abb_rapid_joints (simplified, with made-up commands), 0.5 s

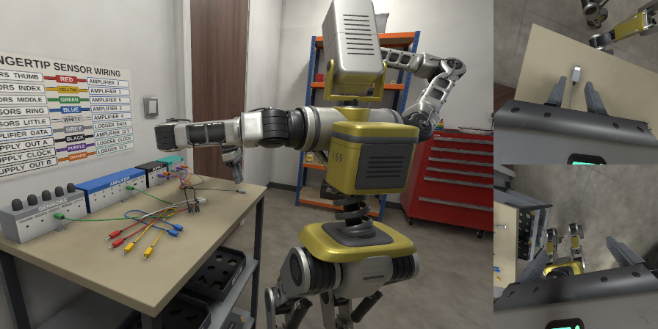R joints 151 47 -108 114 -42 101 -115, 290 -180 352, 0 0 -100, 0 -100 0, 110. L joints 65 71 -72 116 98 -84 -74, 349 256 59, -14 -28 -95, -90 44 0, 36. Torso joints 373. Base. Camera -596 425 388, 94 -20 -27, -20 -98 4
T_ROB_R: MoveAbsJ [151.2,47.4,-107.7,114.1,-41.7,100.5,-115.1], v10, fine, tool0;
T_ROB_R: g_MoveTo 110.0;
T_ROB_L: MoveAbsJ [65.5,71.3,-71.5,116.3,98.2,-83.8,-73.5], v10, fine, tool0;
T_ROB_L: g_MoveTo 35.8;
Set_torso [373.0];
Set_base [0.0,0.0,0.0];

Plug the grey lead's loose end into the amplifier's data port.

T_ROB_L: MoveAbsJ [61.1,69.8,-73.7,115.2,93.9,-79.3,-75.4], v80, fine, tool0;
T_ROB_L: g_MoveTo 29.9;
Set_base [0.2,0.2,0.0];
